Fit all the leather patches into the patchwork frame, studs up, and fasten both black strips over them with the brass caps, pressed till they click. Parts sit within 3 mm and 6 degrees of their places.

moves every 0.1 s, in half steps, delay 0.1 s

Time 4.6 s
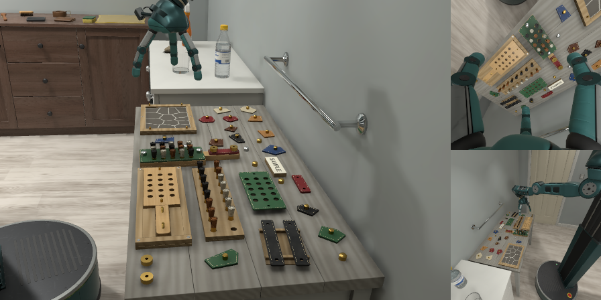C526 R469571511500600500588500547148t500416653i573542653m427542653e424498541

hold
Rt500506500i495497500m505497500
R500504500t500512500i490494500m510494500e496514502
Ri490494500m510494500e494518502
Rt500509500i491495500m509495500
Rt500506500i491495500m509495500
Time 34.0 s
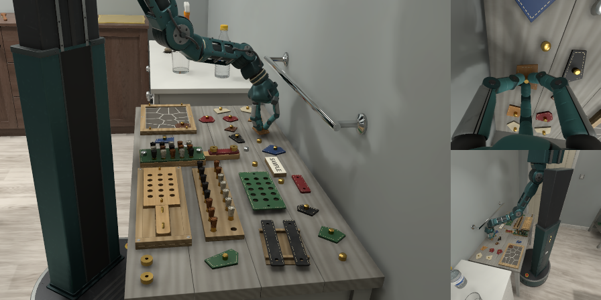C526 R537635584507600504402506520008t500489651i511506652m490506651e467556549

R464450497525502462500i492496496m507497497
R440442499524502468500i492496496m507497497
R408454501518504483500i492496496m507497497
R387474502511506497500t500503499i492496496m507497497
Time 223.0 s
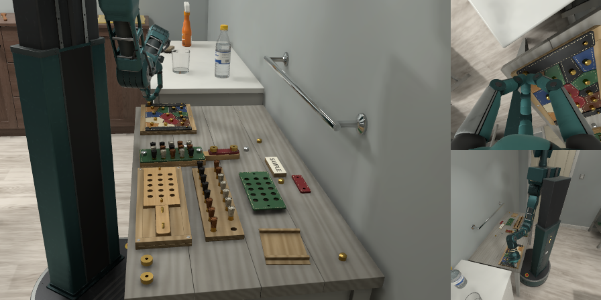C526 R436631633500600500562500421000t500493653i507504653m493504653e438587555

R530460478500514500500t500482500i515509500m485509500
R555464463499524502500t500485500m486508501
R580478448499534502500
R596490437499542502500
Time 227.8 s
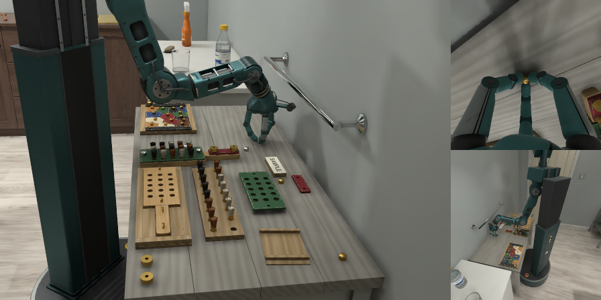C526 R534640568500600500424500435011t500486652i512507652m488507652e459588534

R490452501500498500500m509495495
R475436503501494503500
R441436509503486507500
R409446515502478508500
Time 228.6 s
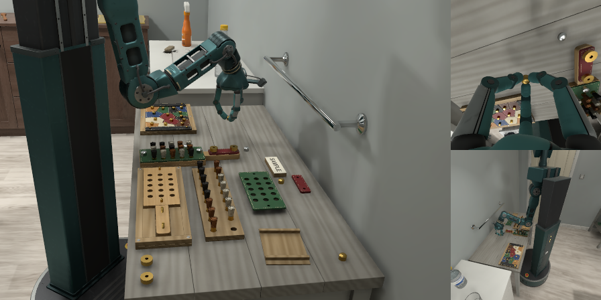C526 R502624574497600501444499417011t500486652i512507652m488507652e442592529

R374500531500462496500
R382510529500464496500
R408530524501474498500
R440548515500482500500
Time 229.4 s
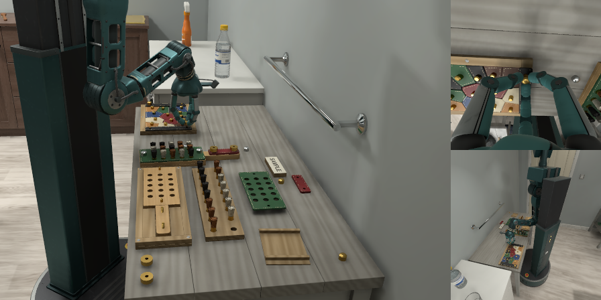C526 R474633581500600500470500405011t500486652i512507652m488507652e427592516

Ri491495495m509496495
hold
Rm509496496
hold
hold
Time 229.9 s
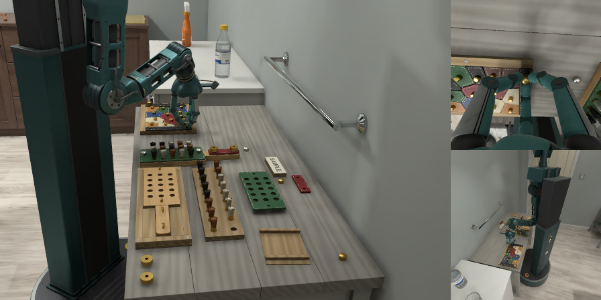C526 R474634581500600500469500405011t500486652i512507652m488507652e427592516

R500502500m510496495
R500504500m510496495
R500506500m510496495
R500506500i490496495m510496495
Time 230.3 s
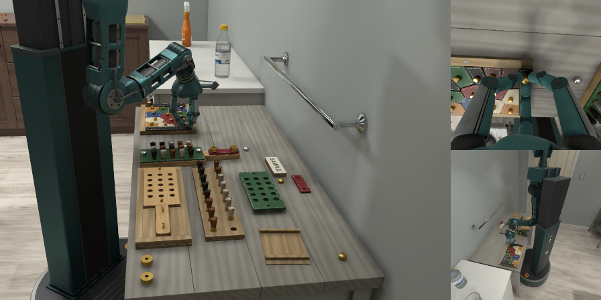C526 R474634581500600500469500405011t500486652i512507652m488507652e427592516

R500506500i490496495m510496495
R500506500i490496495m510496495
R500506500i490496495m510496495
Ri490496495m510496495
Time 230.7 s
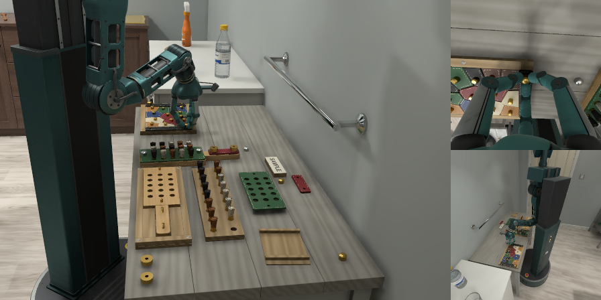C526 R474635581500600500469500405011t500486652i512507652m488507652e427592516

Ri490496496m509496496
Ri490496496m509496496
Ri490496495m509496495
Ri490496495m510496495
Rt500504498i493497497m507497497
Rt500502499i498499499m502499499
R500500500t500499500i501500500m499500500
Rt500499500i501501500m499501500
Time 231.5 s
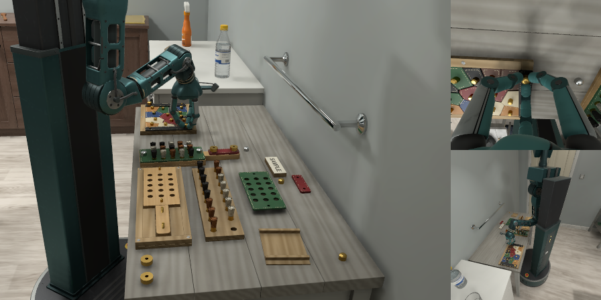C526 R474635581500600500469500405012t500485652i512507653m488507653e427592515

R500498500t500498500i502501500m498501500
R500492500t500498500i502501500m498501500
R502488501t500497500i503502500m497502500
R502484501t500498500
R500484500
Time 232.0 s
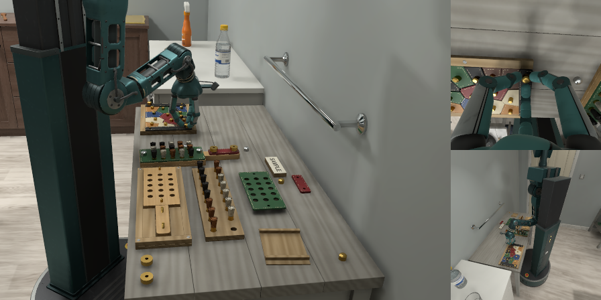C526 R474634581500600500469500405018t500482652i515509653m485508653e427592516

R500490500
hold
hold
hold
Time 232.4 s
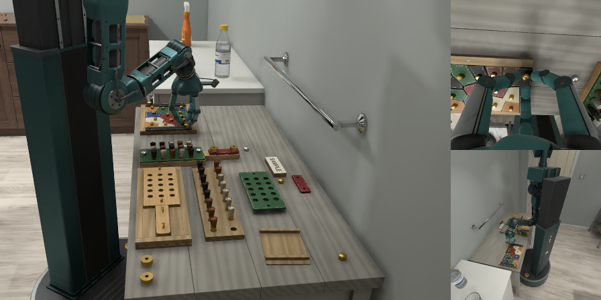C526 R474632581500600500469500405021t500481652i517510653m484510653e427592516

Rt500505500i495497500m505497500
hold
Rt500505500i495497499
Rt500505500i494497499m505497499
Rt500505500i495497499m505497499
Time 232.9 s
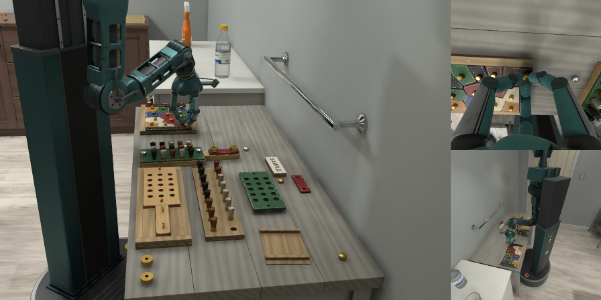C526 R474632581500600500469500405011t500486652i512507653m488507653e427592516

Rt500505500m505497500
Rt500505500i496498500m504498500
Rt500505500i496498500m504498500
Ri496498500m504498500
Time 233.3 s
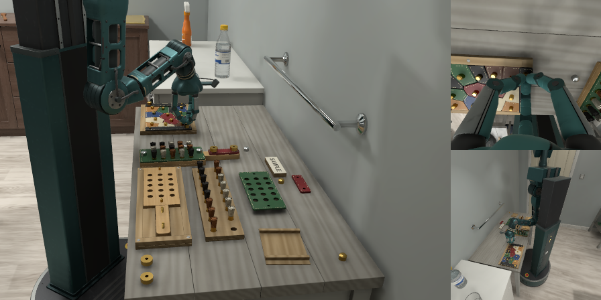C526 R474632581500600500469500405001t500492653i508505653m492504653e427592516

Rt500504498i496498498m505497498
R500502500t500506497i494497496m507496496
Ri494496496m507496496
R500502500
R500504500
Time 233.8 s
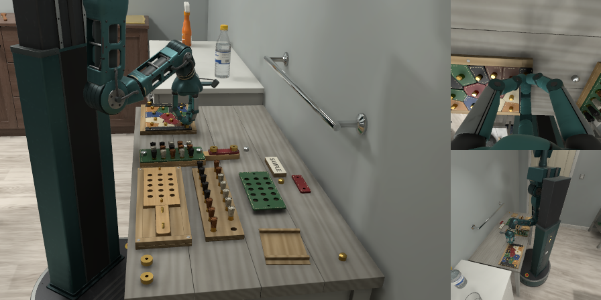C526 R474632581500600500469500405000t500493653i507504653m493504653e427592516

R500506500
R500512500
R502516501
R502520501
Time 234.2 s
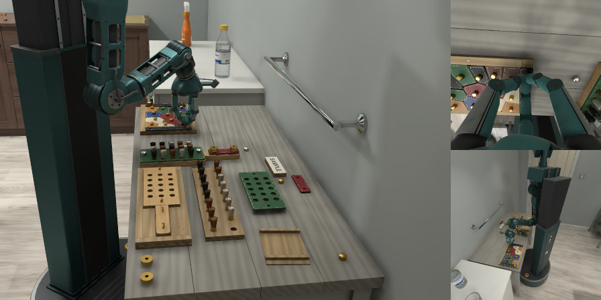C526 R474633581500600500469500405000t500493653i507504653m494504653e427592516

R502524504
R502526504t500505497
R502528504m506497498
Rt500504498
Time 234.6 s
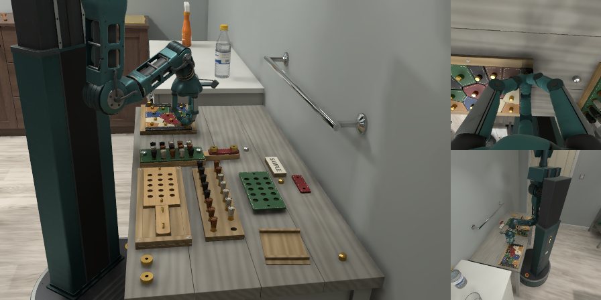C526 R474633581501600500469501405000t500493653i507504652m494504652e427592516

R502524504t500504498
R502516501m505497498
R502506501
R500496500
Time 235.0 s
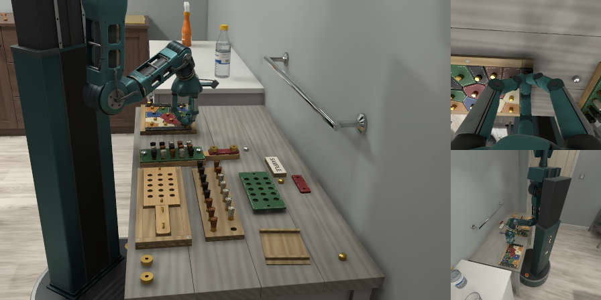C526 R474633581500600500469500405000t500493653i507504653m493504652e427592516

R500492500
R498492499
hold
hold
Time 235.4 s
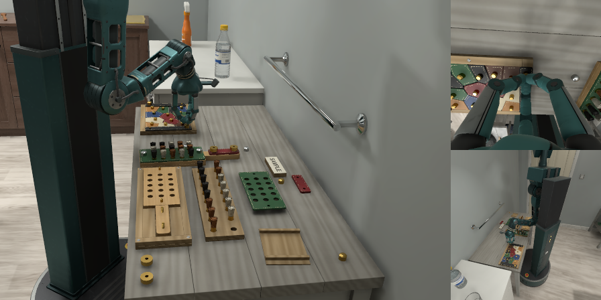C526 R474632581500600500469500405000t500493653i507504653m493504653e427592516

hold
R503490499t500502498i496498498m503498498
R506478494t500493499i504502499m495503499
R518464483500508500500t500484500i512507500m486508500
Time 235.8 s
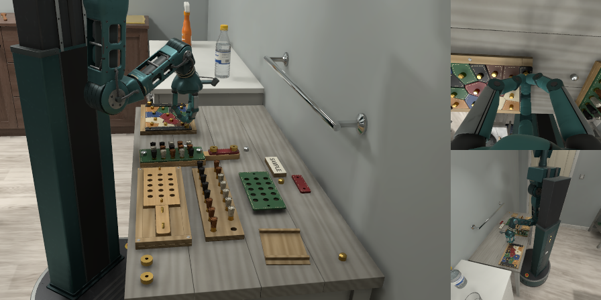C526 R475630581500600500469500405000t500492653i507504653m493504653e427592516

R532458466500516500500t500482500i515509500m484509500
R556468442500526500500
R575482422500534500500t500494500
R582494410500538500500t500499500m498501500
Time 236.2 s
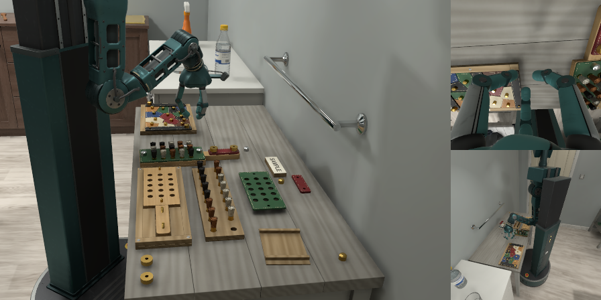C526 R483623572500600501456501410033t500474652i521512652m478512652e428592519

R584500403498540499500
R583502401498542499500
R581504400499542497500
R580504399499542497500t500501500
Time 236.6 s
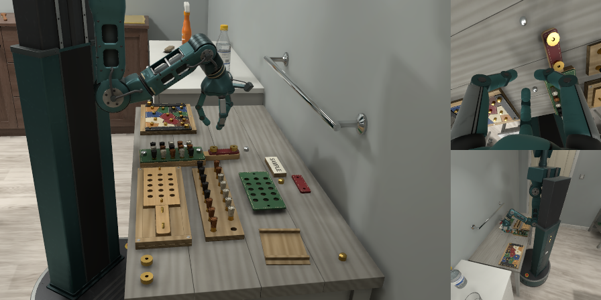C526 R501623552500600501432501427036t500474652i522513652m477513652e429592523

R578504398499542497500
R579502396499540497500
R579502396498540499500
R581502400498540499500
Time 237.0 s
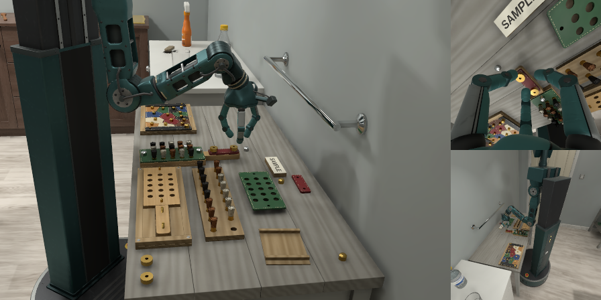C526 R517623530502600502413502450035t500475652i522513652m477513652e439592524

R584502403498538499500
R587510410497536501500
R587520422499532502500
R570538442499524502500
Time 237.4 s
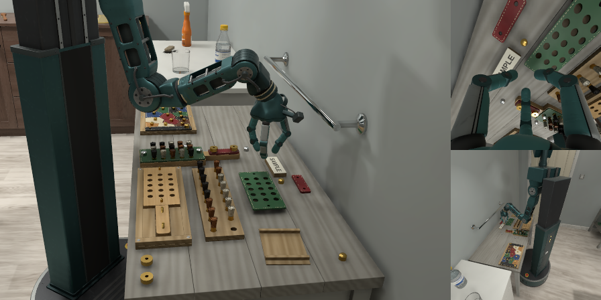C526 R535625510501600501403501475035t500475652i522513652m477513652e455590520

R549550464497516501500
R525546485497508501500
R509530496
R502516501
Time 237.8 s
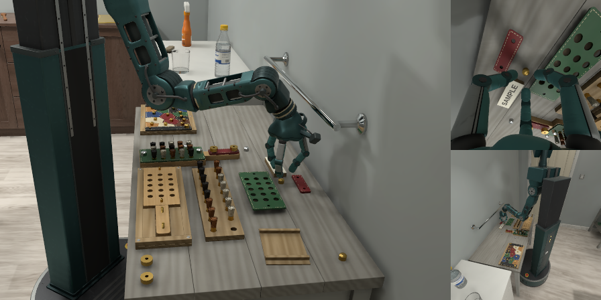C526 R544633503499600500401499486035t500475652i522513652m477513652e464587517

hold
hold
hold
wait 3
R498512499t500505500i496498500m504498500
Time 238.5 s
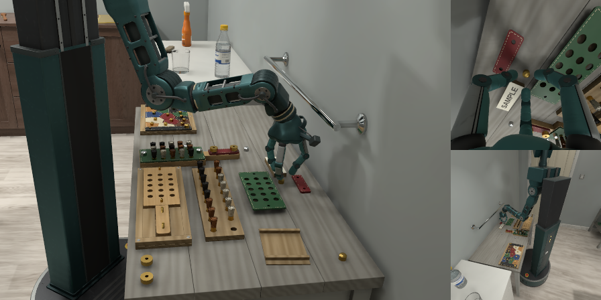C526 R544635503500600500401500485035t500475652i522513652m477513652e463587517

R497522501
R499526502t500505500i496498500m504498500
R500524500t500505500i496497500m504497500
R500518500t500505500i496497500m504497500
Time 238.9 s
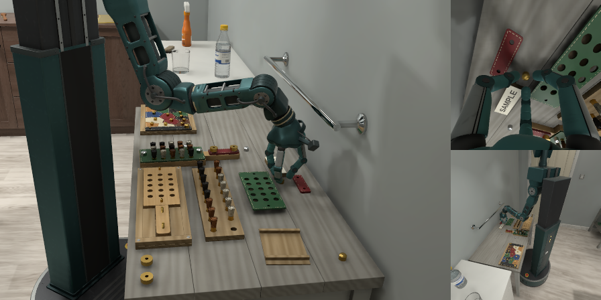C526 R544638503500600500401500485027t500479652i519511653m481511652e463587517

R500512500t500505500i496497500m504498500
Rt500505500i495497500m504498500
Rt500505500m504498500
Rt500505500i496497500m504498500
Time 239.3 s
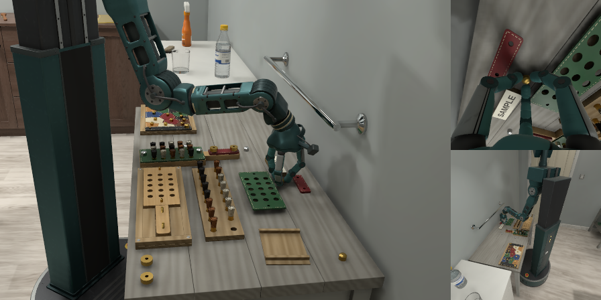C526 R544640503500600500401500485016t500485652i515508653m485509652e463587517

Rt500500499i499500500m502499500
R499504502t500503498i495497497m504497497
Rt500507496i491495495m508495495
Rt500510495i488493493m511494493
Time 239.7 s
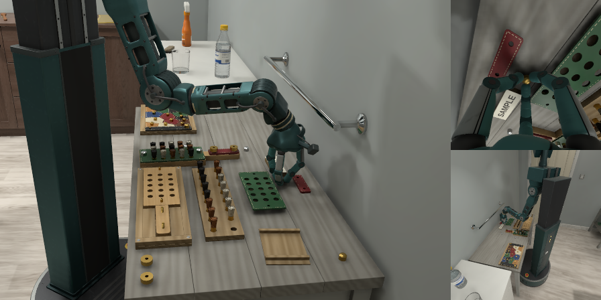C526 R544640503500600500401500485013t500486653i514508653m487508653e463587517

Rt500509496m510494495
Ri489494494
R500500500t500507497i490494495m509495496
R500496500i491495495
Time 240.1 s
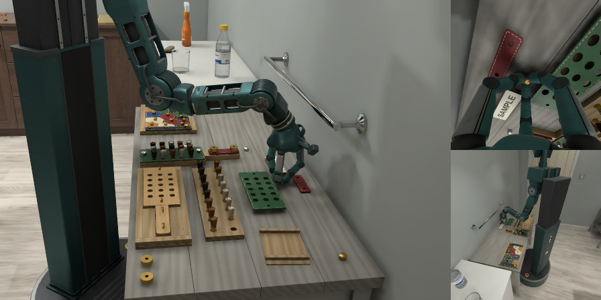C526 R544641503500600500401500485011t500488652i513507652m487507652e463587517

R500486500m508495496
R499472502t500506497i491495496
R494450506500496500500
R484434516500492500500i492495496
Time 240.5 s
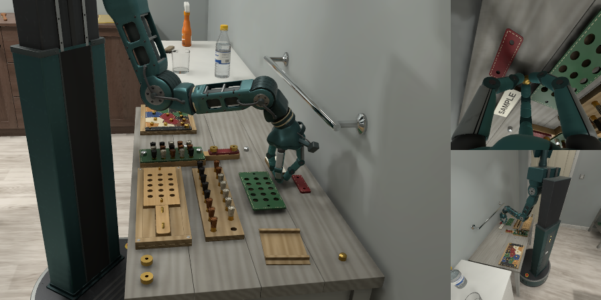C526 R544638503500600500401500485011t500488652i513507652m487507652e463587517

R461432542502480501500
R436442567502466501500
R419466584502456501500
R410488591502450501500
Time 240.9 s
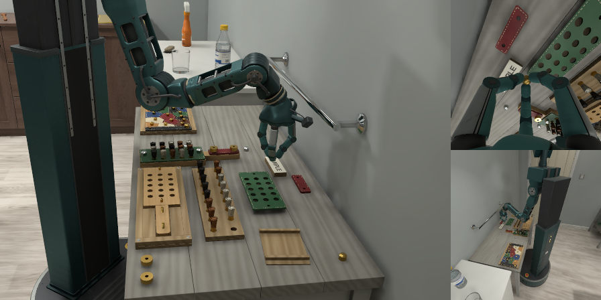C526 R536624512500600500404500471011t500488652i513507652m487507652e458589519

R407500593502448501500
R407502593502448501500
R403502591502448501500
R401502587502446501500
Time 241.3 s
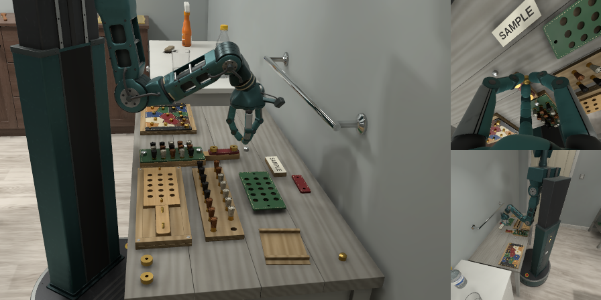C526 R517623531500600501421501439011t500488652i513507652m487507652e442592524

R400500585500446500500
R397500582500446500500
R394500579502444501500
R393502573501444503500
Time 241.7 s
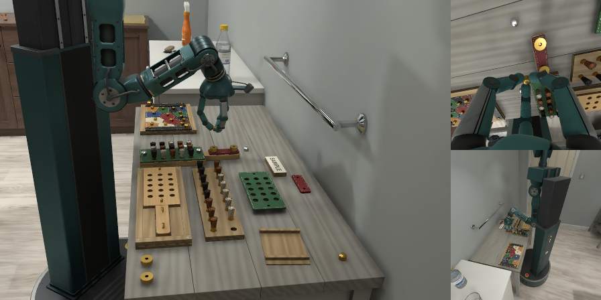C526 R493622551501600500454500411011t500488652i513507652m487507652e424592522

R390502569501444503500
R388500566502444501500
R391500561502444501500
R395502554502446501500
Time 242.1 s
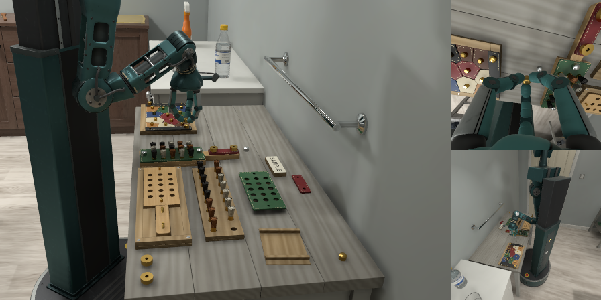C526 R473622563501600500489500401011t500488652i513507652m487507652e418590515

R401508548501448503500
R409516543501452503500
R427536533501462503500
R449552523502474501500
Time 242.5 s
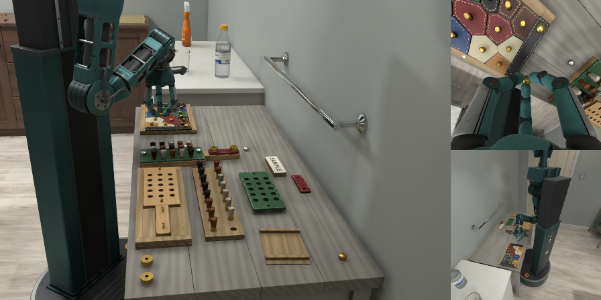C526 R452624573501600499526499403011t500488652i513507652m487507652e422589505

R472550511502486501500
R491534504
R499518502
hold
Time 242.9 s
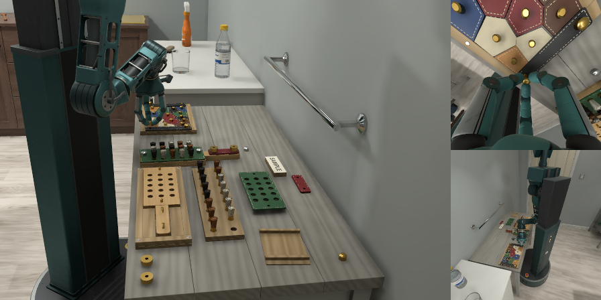C526 R445633576500600500538499408011t500488652i513507652m487507652e424589502

hold
hold
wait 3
R499502502
R498504503
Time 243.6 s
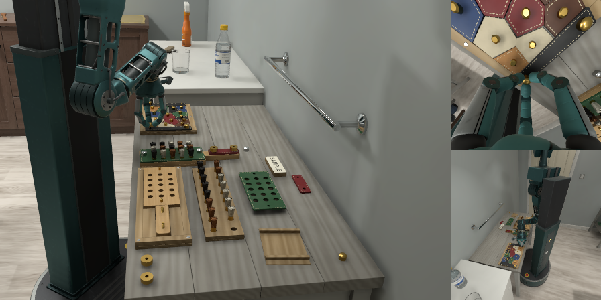C526 R445634576500600500538500407011t500488652i513507652m487507652e423589502

R498506503
R499506502
R500506500
R500506500
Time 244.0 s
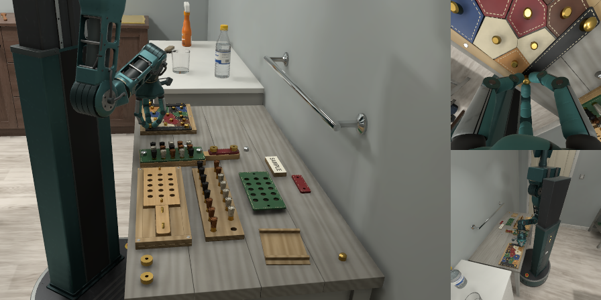C526 R444635577500600500538500407011t500488652i513507652m487507652e424589502

R500506500
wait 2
Rt500504499i494496497m506497497
R500500500t500501499i498498499m502499499
R500498500t500499500i501500500m499500500
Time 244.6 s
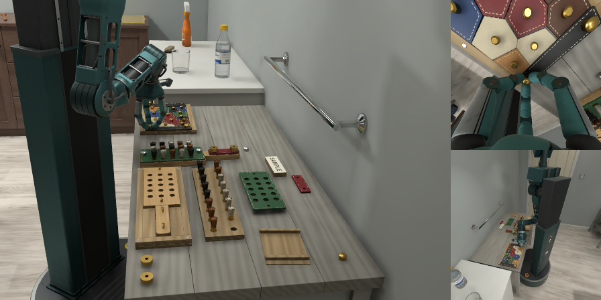C526 R444636577500600500538500407012t500487652i513507652m487507652e424589501

R500496500i501501500m499501500
R501492498t500498500i502501500m498501500
R501488498t500498500i502501500m498501500
R501486498t500497500i503501500m497501500
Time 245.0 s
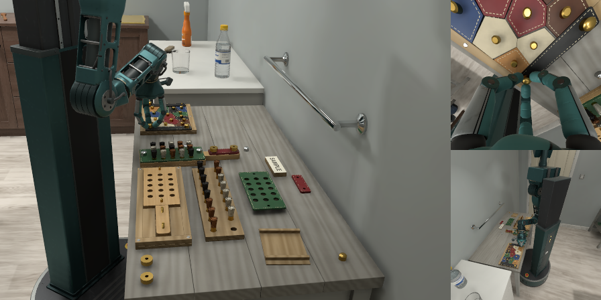C526 R445634577500600500538500407016t500485652i515509653m485508652e424589501

R501484498t500496500i501501500m499501500
hold
hold
Rm499500500
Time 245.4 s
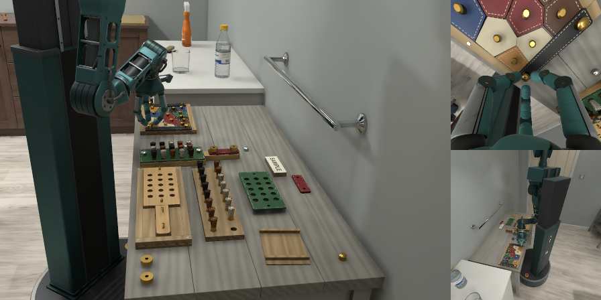C526 R445632576500600500538500407021t500481652i516509653m484509652e424589502

hold
Rt500503500i497498500m502499500
Rt500505500i495497500m504498500
hold
Rt500505500i495497500m504497500
Rt500505500i495497500m504497500
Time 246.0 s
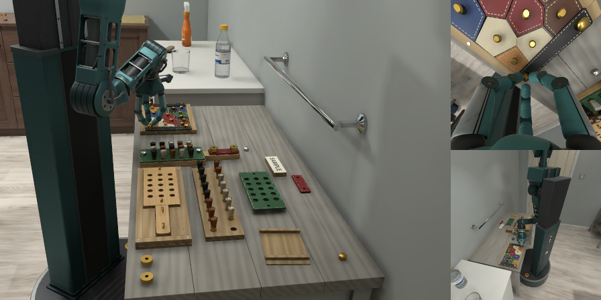C526 R445632576500600500538500407013t500486652i512507653m487508652e424589502

Rt500505500i495497500m504497500
Rt500505500i495497500m505497500
Rt500505500i495497499m505497500
Rt500505500m505497500
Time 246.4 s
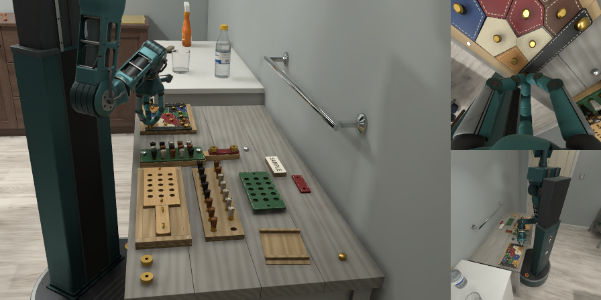C526 R445632576500600500538500407002t500491653i507504653m491505653e424589502

Rt500503498i494497497m505497497
Rt500505497i492496496m506497496
R500502500m506496496
Rt500505498
R500502500
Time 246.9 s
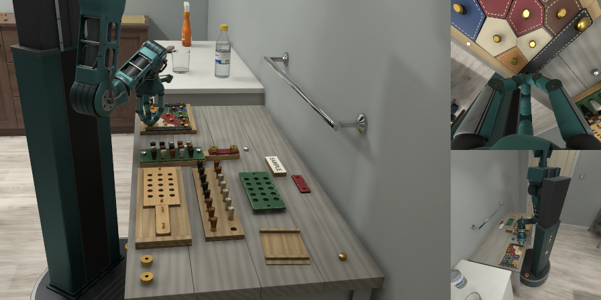C526 R445632576500600500538500407000t500492653i506504653m493504653e424589502

R500504500
R500508500
R499512502
R501516503
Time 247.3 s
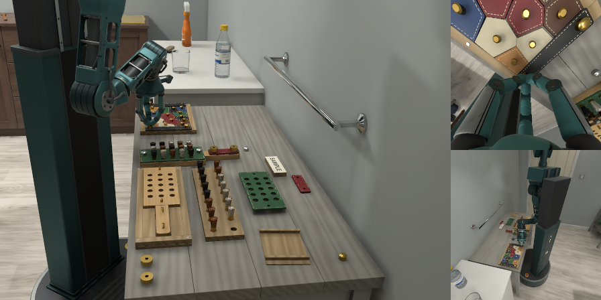C526 R445633576500600500538500407000t500492653i507504653m493504653e424589502

R501520503
R500524504
R500526504t500507497i490494495m509495496
hold
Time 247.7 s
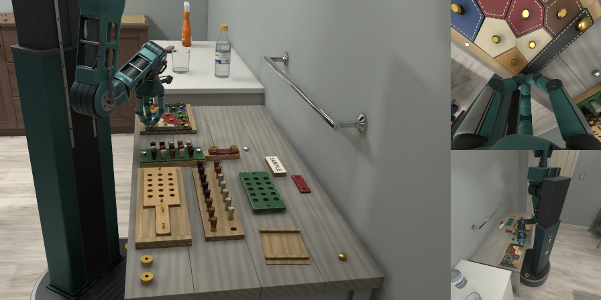C526 R445633576501600500538500407000t500493653i507504653m492504652e424589502

R500524504
R500518504
R499510502
R499500502
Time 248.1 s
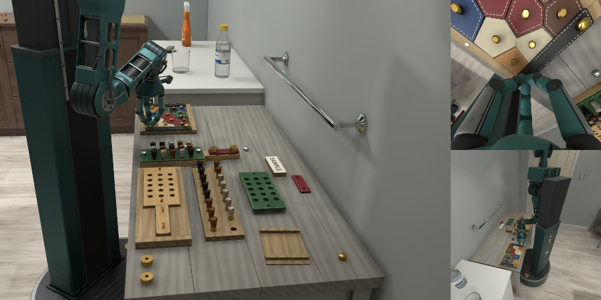C526 R445633576501600500538500407000t500493653i507504653m493504653e424589502

R500492500
R498490499
R498494499t500507496i490494494m509495495
Rt500508496i488493493m510494494
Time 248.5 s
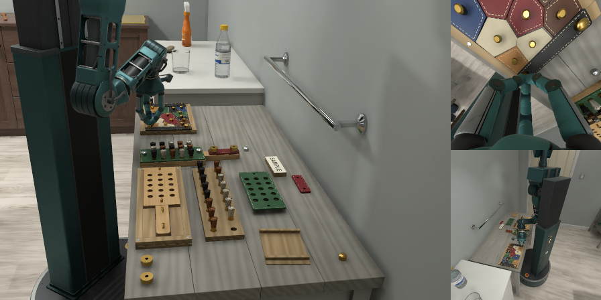C526 R445632576500600500538500407000t500493653i506504654m493504653e424589502

Rt500509495i487493492m511494493
R502498501
R502490501t500503497i494496495m505497496
R504478498500502500500t500490499i507504498m493504499
R518460490500508500500t500483499i516509499m485508499
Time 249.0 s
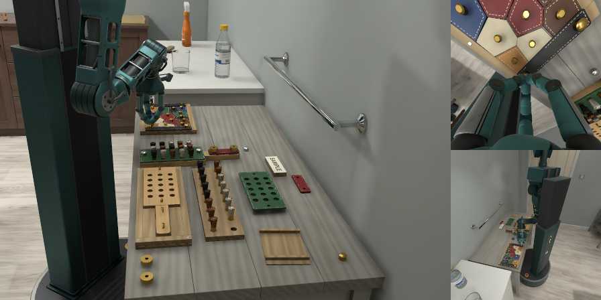C526 R445631576500600500538500407000t500493653i506503653m493504653e424589502

R536448482499516502500t500483500i516509500m485509500
R557452471499526502500t500489501
R574462463500536500500i505503501m495503501
R582470456500540500500
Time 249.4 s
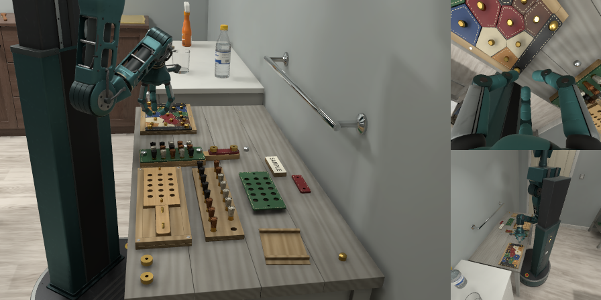C526 R452621573499600500527500404031t500475652i520512652m480512652e421589507

R588474450501540498500
R595474443499542497500
R599470436498546496500
R601470430499546495500
